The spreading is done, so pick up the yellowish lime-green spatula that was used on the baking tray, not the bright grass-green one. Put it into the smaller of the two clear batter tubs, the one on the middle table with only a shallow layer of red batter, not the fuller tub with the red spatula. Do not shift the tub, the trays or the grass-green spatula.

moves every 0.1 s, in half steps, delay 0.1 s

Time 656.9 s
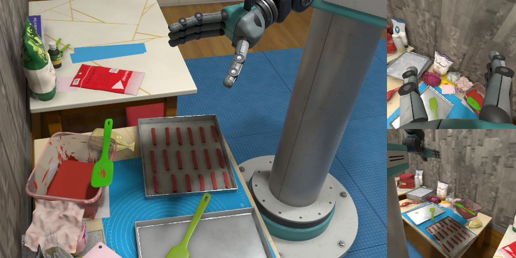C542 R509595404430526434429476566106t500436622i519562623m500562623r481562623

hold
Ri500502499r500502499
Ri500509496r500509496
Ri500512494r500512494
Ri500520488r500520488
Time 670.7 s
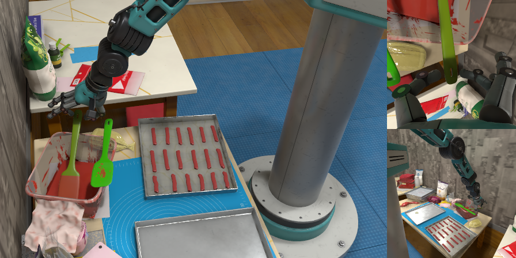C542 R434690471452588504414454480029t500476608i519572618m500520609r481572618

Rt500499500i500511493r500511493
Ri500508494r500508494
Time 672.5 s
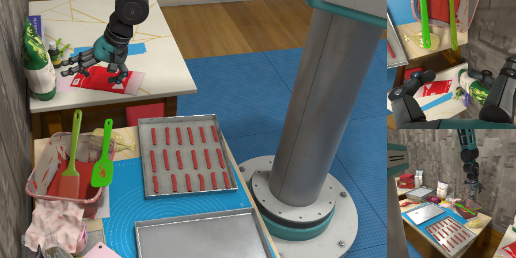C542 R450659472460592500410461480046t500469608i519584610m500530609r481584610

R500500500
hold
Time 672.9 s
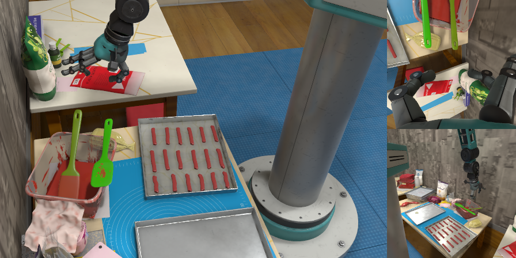C542 R450658472460592499410461480046t500469608i519584610m500530609r481584610

hold
hold
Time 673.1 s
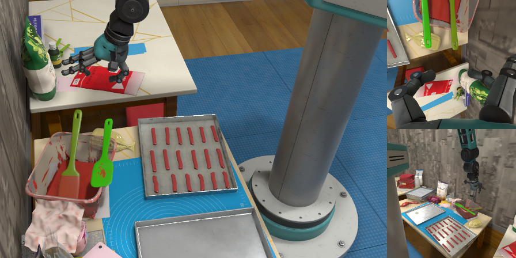C542 R450658472460592499410461480046t500469608i519584610m500530609r481584610

hold
hold
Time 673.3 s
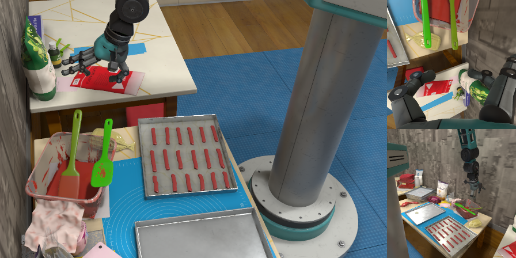C542 R450658472460592499410461480046t500469608i519584610m500530609r481584610

hold
hold
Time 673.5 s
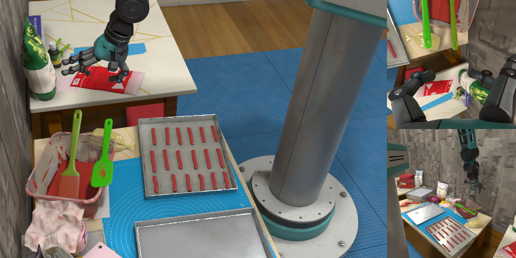C542 R450658472460592499410461480046t500469608i519584610m500530609r481584610

hold
hold
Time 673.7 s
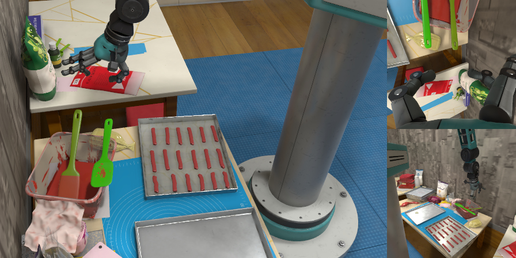C542 R450658472460592499410461480046t500469608i519584610m500530609r481584610

hold
hold
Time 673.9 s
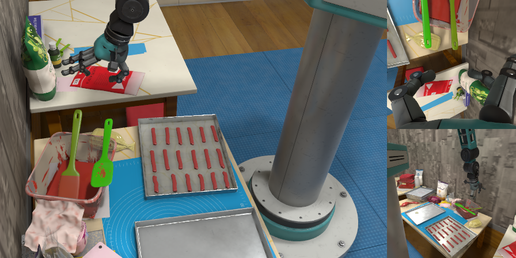C542 R450658472460592499410461480046t500469608i519584610m500530609r481584610

hold
hold
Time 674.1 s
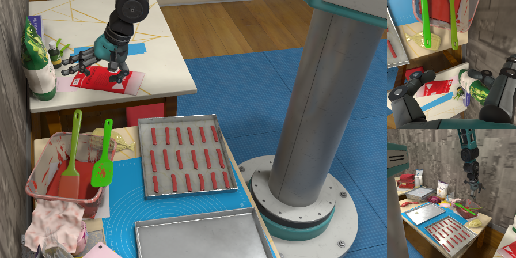C542 R450658472460592499410461480046t500469608i519584610m500530609r481584610

done
